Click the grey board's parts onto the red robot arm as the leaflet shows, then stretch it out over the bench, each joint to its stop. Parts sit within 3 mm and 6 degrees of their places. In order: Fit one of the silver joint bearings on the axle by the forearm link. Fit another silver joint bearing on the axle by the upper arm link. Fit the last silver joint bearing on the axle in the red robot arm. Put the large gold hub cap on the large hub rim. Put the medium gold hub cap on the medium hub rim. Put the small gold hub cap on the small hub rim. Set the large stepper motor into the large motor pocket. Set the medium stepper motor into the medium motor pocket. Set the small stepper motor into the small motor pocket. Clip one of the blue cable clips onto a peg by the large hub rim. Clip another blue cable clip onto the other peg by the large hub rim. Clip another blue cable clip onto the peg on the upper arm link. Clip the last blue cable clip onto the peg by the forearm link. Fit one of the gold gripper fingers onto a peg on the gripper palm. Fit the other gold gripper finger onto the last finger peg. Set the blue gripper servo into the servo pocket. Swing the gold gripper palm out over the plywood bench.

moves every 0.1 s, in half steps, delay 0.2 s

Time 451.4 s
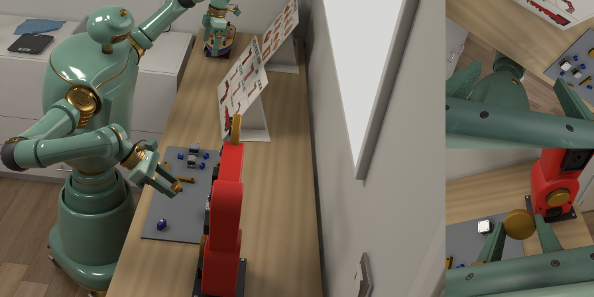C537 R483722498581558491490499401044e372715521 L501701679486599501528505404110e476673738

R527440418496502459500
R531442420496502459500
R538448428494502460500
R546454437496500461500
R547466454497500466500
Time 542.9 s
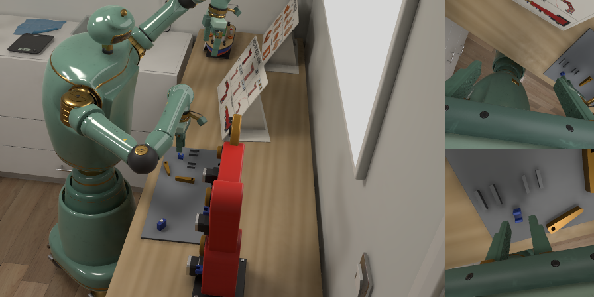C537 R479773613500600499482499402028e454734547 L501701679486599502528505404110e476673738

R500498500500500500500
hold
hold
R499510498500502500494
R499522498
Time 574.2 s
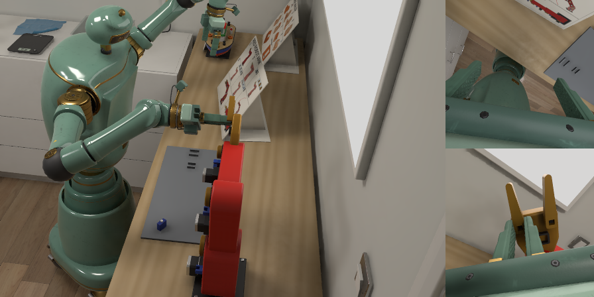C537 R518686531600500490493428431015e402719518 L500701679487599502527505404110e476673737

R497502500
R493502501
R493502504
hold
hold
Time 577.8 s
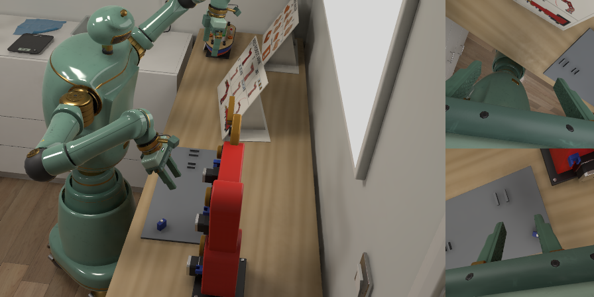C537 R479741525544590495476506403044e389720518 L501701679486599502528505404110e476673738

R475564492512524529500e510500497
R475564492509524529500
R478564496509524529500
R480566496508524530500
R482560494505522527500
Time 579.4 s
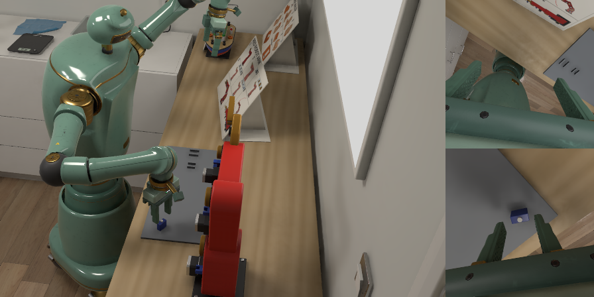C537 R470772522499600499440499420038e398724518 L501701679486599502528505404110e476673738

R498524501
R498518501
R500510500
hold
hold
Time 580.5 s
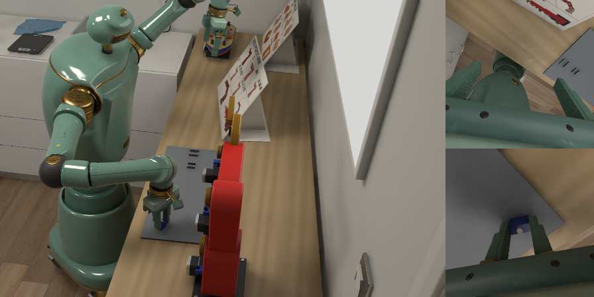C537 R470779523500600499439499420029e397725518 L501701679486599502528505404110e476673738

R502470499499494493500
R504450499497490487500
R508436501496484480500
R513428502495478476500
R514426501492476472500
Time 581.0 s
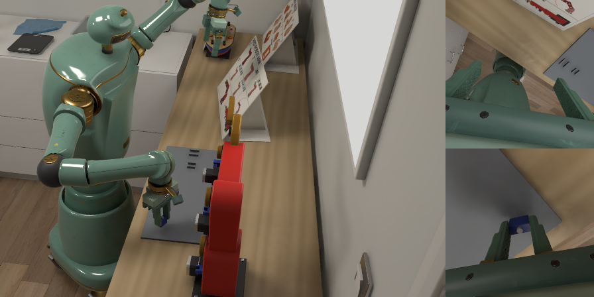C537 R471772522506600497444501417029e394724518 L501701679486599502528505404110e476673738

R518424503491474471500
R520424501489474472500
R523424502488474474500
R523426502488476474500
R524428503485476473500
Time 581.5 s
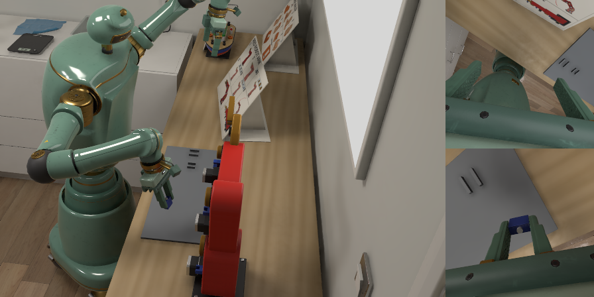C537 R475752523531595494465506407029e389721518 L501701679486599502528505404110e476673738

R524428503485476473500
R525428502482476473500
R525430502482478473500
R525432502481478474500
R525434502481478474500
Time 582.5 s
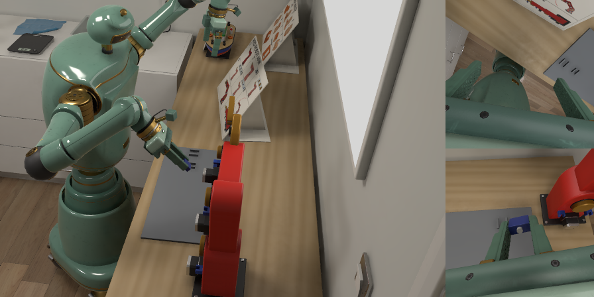C537 R489717524573567488503480402029e389718518 L501701679486599502528505404110e476673738

R527440501475486474500
R530442501475486474500
R531444499472488474500e503494500 Le500502500
R533446498472490474500
R531448497472490474500
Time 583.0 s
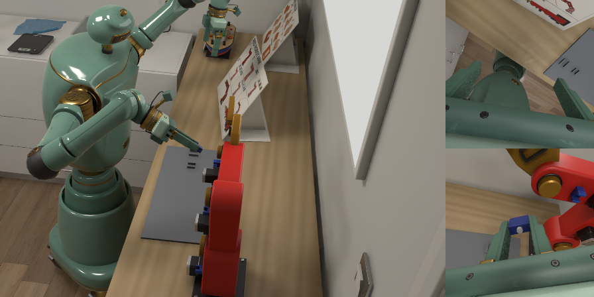C537 R497701523588546487509457410029e391718518 L501701679486599502528505404110e476673738

R534456497472492474500
R537462497474494473500
R537474497478494477500
R531484497482496482500
R519492497487498488500
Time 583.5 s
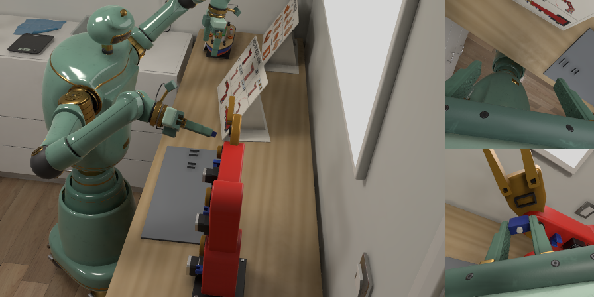C537 R507690523597521485503434425029e394718518 L501701679487599502528505404110e476673738

R507496499
hold
R498498501
hold
R501498502
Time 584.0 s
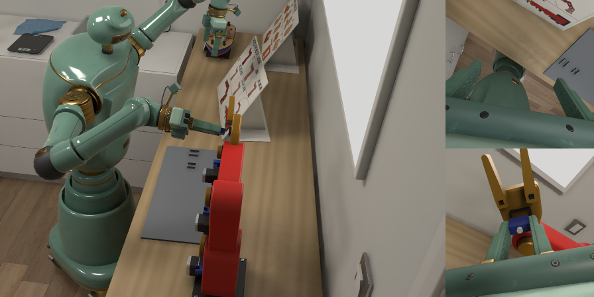C537 R510689522598513486499429430029e395718518 L501701679486599502528505404110e476673738

R508498501502498499500
R511498498
R511498498
R507494499
R503490500
R501490502
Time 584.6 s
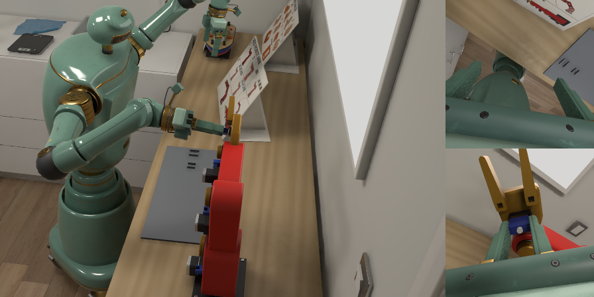C537 R513689522598513487500429429029e397718518 L501701679486599502528505404110e476673738

R504492502
R506494500499498493500
R506496500497496481500
R503498500497496479500
R503502500498496483500
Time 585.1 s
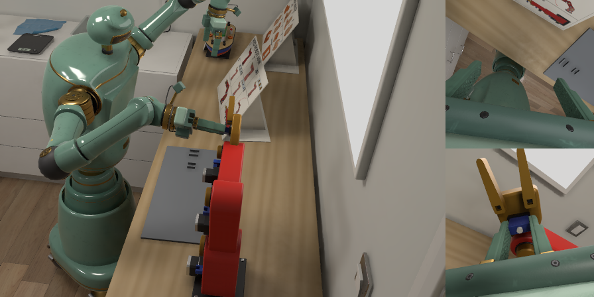C537 R513688521599511487499430429029e397719518 L501701679487599502528505404110e476673738

R500502500499496490500
R498502501499498496500
hold
hold
R506500500
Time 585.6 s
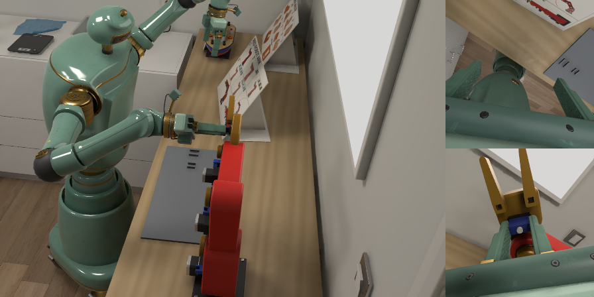C537 R514688521599500490493429430029e394720518 L501701679486599502528505404110e476673738

R513500500
R523500499
R529500496
R529500496
R524500498
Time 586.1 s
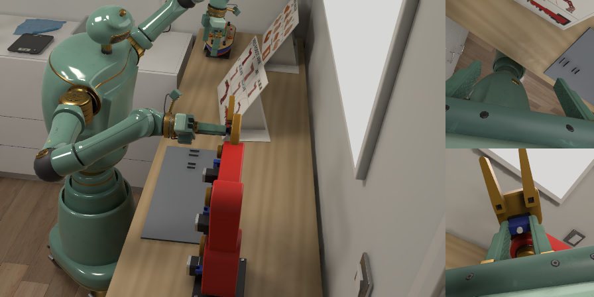C537 R514688521599500489493429430029e396720518 L500701679487599502527505404110e476673738

R516500497
R507500499
R498500501
R494500502
R493500504
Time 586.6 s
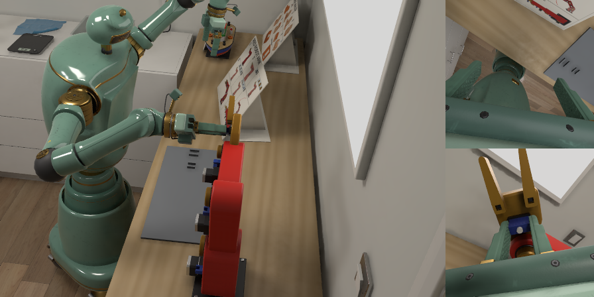C537 R514688521599500489493429430029e395720518 L501701679487599502528505404110e476673738

hold
hold
R494498502500500500540
R493498504500500500540
R494498502502498499540
R498500501502498499519
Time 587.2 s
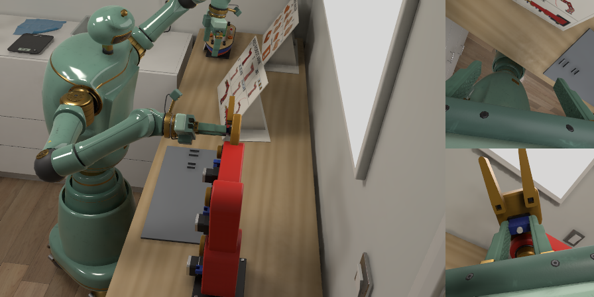C537 R514688521599500489493429430055e394720518 L501701679486599502528505404110e476673738

R500500500500500500500
hold
R500496500499498498500
R508496501499492493500
R517498501498486486500
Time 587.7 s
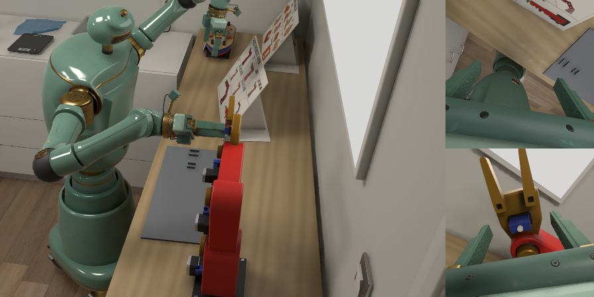C537 R513688522599500490493429430088e394720518 L501701679486599502528505404110e476673738

R521496503497480481500
R520494504499480480500
R515494505498482483500
R512496505498484486500
R510494502498488486500
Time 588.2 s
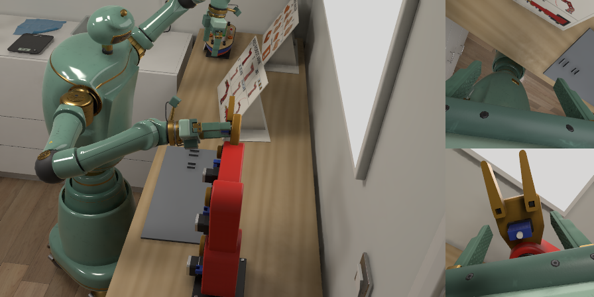C537 R518688522599487504493429430088e396722518 L501701679486599502528505404110e476673738

R513496500498490489500
R514496498498492491500
R510498499500496494500
hold
hold
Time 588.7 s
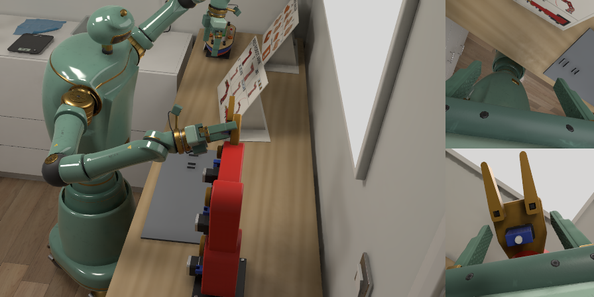C537 R522687522596477514493429430088e401725518 L501701679486599502528505404110e476673738

hold
R498498501500500500460
R500498500500500500460
R498498501500500500460
R498498501500500500490
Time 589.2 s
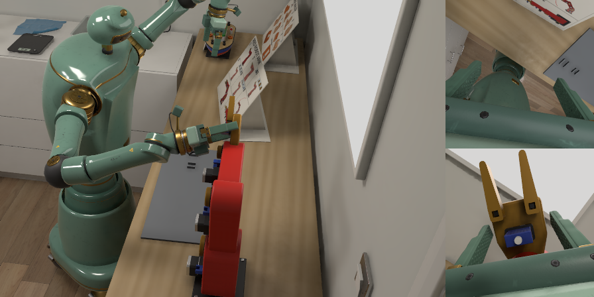C537 R522687522596476513492429430071e401725518 L501701679486599502528505404110e476673738

R498498501500500500490
R497488500503498500490
R497474500506498500500
R496454495510498499500
R496440493511498498500e511476501
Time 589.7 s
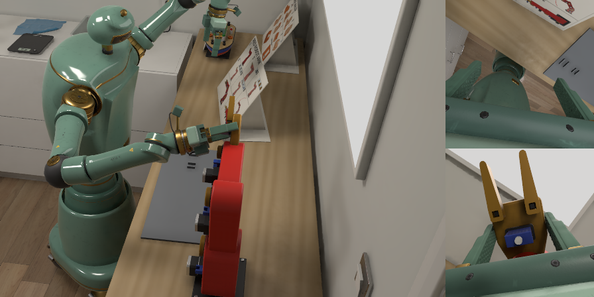C537 R522686522596476513493430429071e401725518 L501701679486599502528505404110e476673738

R497428490511498498500e513474502
R495420485511498498500
R495416478513498497500
R492416472515498495500
R492418470513498494500
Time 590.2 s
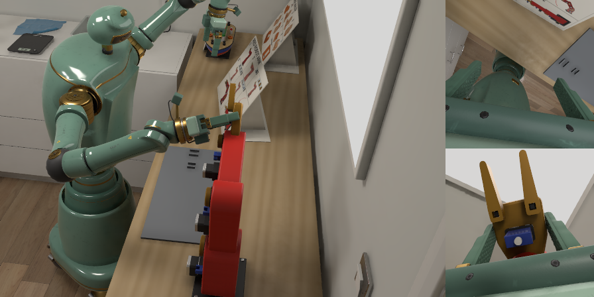C537 R522672518596474509492442419072e405718519 L501701679487599502528505404110e476673738

R494418471512498495500
R495428476510498494500
R495440485508498493500
R496462511499498496500
R499480538489498496500
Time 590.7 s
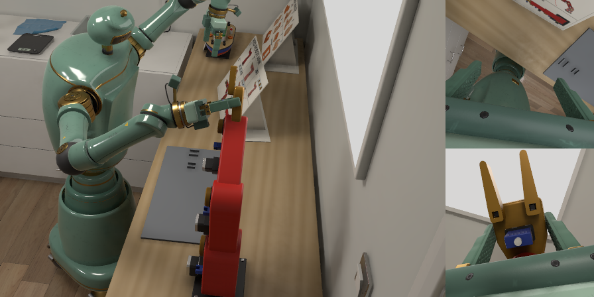C537 R521655508596472505492455411071e411713520 L501701678486599502527506404110e476673738

R502494564482498497500
R504504578479498497500
R505512588476498497500
R506518593473496497500
R507528597472496498500
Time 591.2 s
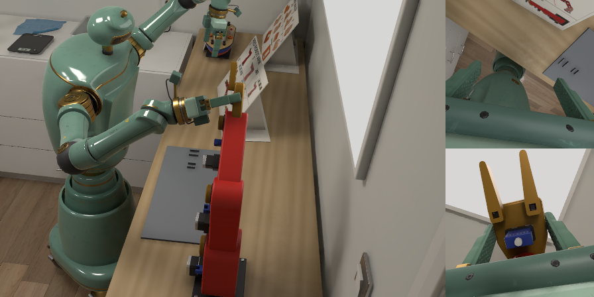C537 R521657514596474507492446416071e409713520 L501701678486599502528506404110e476673738

R507536603467496499500
R507544603467494499500e486506496
R507550600469494501500
R507556597467494502500
R507560594467494502500
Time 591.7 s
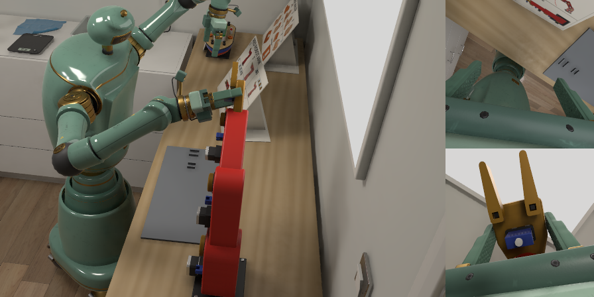C537 R523668533597478513492427432071e407715519 L501701679486599502528506404110e476673738

R506564590469494503500
R506568587469492503500
R507572584469492503500
R507576581470492505500
R506582577470492505500
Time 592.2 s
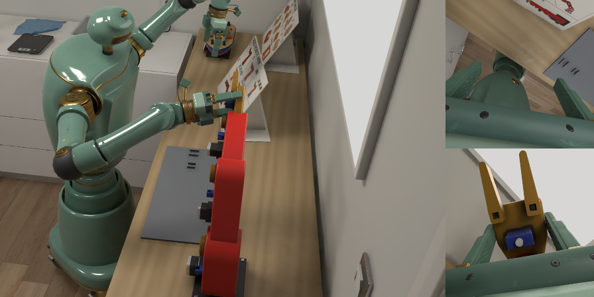C537 R525684551597485517494411455071e408720519 L501701679486599502528505404110e476673738

R506584574470492505500
R503586568471492506500e513534502
R504588563471492506500e519546507
R504592560470492508500e518552508
R504594554471492506500e518560511
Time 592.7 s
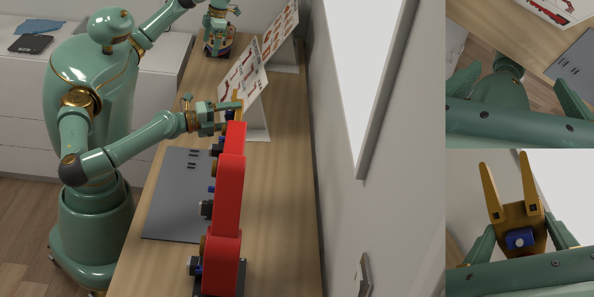C537 R526704564598492520496402480071e411729520 L501701679486599502528505404110e476673738

R503594550470492508500e513576515
R504594544472494508500e512588524
R503592537475494508500e508588528
R503586531478494508500e505580530
R502578527481494509500e499570530
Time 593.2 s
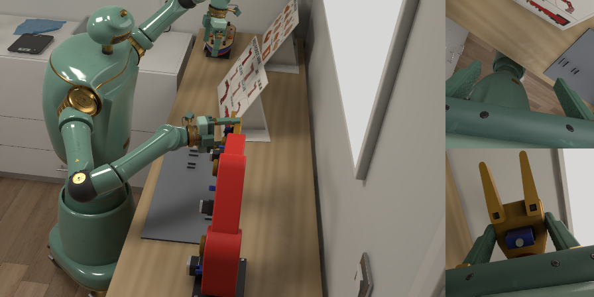C537 R527726572598501522499400507071e414749525 L501701679486599502528505404110e476673738

R501570523484494509500e498558528
R501562520487496506500e497546524
R502552517490496506500e497534518
R502534514495496507500
hold
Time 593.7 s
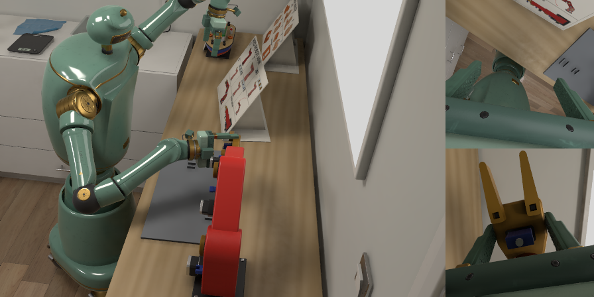C537 R527743575597507522502403525071e413763532 L501701679486599502528505404110e476673738

hold
R501482520507496505500
R502452527511496504500
R502422533517496504500
R502408533516498500500
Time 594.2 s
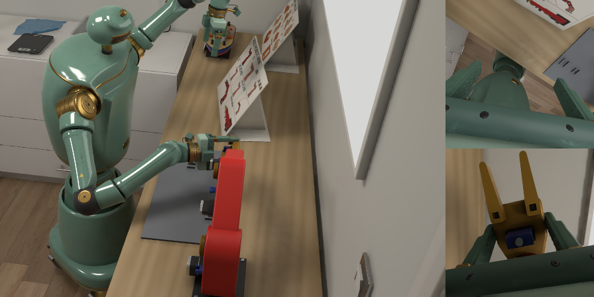C537 R527741577597507523502402521072e415764532 L501701679486599502528505404110e476673738

R501408526514498498500
R500416518511498498500
R499432514509498498500
R498452510
R498476510492498499500
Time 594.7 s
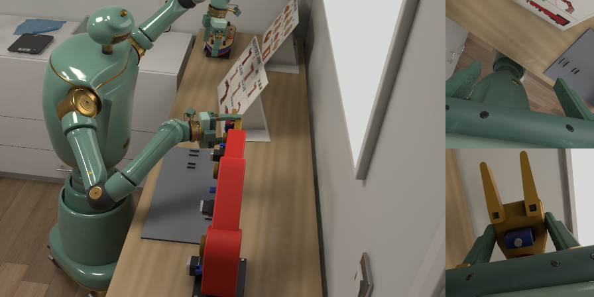C537 R528721580597503523502400503071e424759534 L501701679486599502528505404110e476673738

R497488508484498500500
hold
R498494510
hold
hold
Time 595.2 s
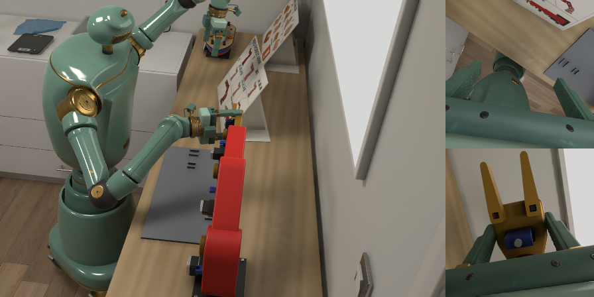C537 R528720580597502523502400502071e425759534 L501701679486599502528505404110e476673738

R498500510484498500533
hold
hold
hold
R494502500
R476500497
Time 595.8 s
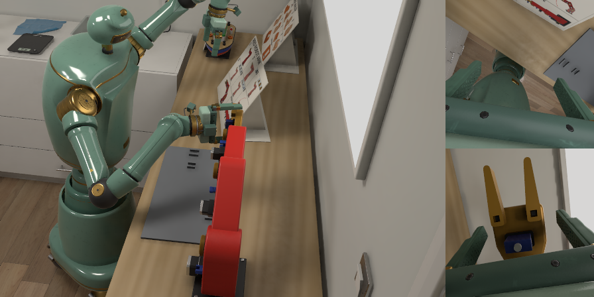C537 R528720581597504524502400507104e425757533 L501701679486599501528505404110e476673738

R455498491
R437494475
R426488463
R427482449
R432476440
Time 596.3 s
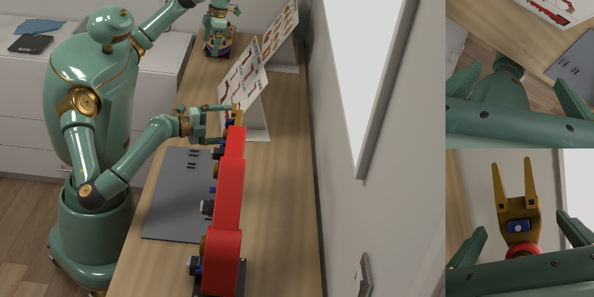C537 R516719576597504524502400508104e412754527 L501701679486599501528505404110e476673738

R441474435
R448474437500498500500
R458478449
R469482464
R485488479499500498500
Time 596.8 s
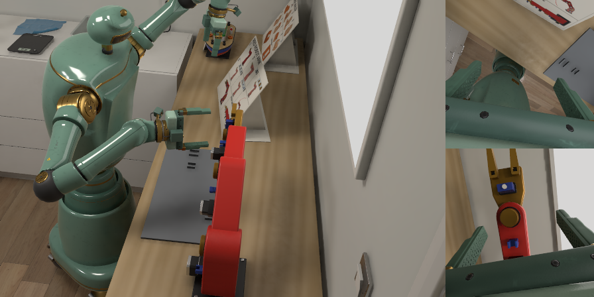C537 R501713560597504524502400508104e387738520 L501701679486599501528505404110e476673738

hold
hold
R497498500
hold
hold
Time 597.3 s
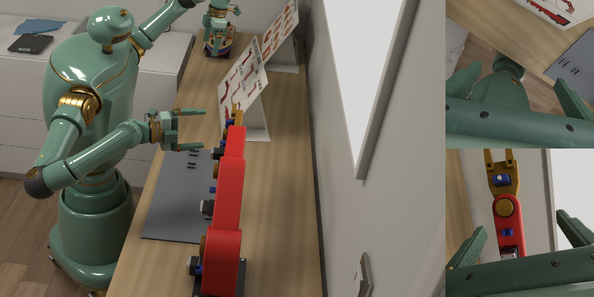C537 R499711557597503524501400509104e384738520 L501701679486599502528505404110e476673738

R500500500
hold
hold
hold
hold
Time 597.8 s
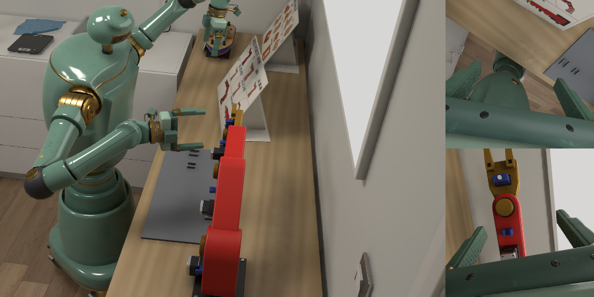C537 R499711557597503524501400508104e384738520 L501701679486599502528505404110e476673738

hold
hold
hold
hold
hold
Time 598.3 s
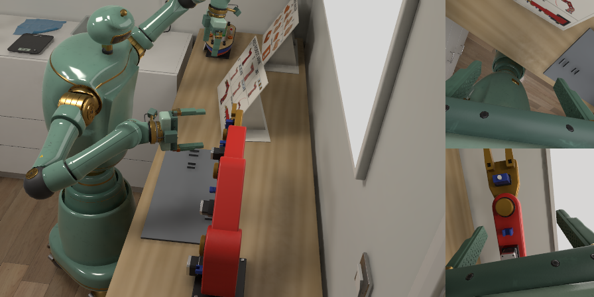C537 R499711557597503524501400508104e384738520 L501701679486599502528505404110e476673738

done
